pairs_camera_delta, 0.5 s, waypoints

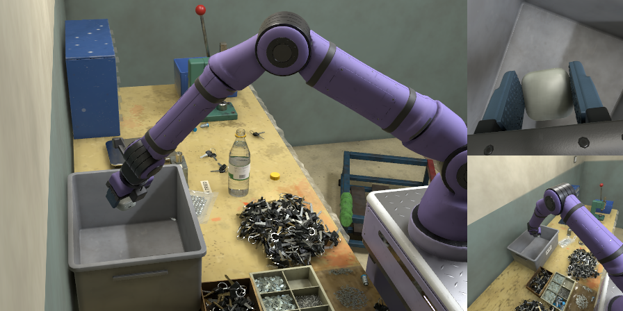R -278 99 1596, -41 50 77, 73 -33 60, 47. Camera 1060, 3 -87 -49

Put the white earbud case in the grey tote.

position x=-16 y=+100 z=+62 rotation rx=+0.1 ry=-0.2 rz=+0.2 grip=-10
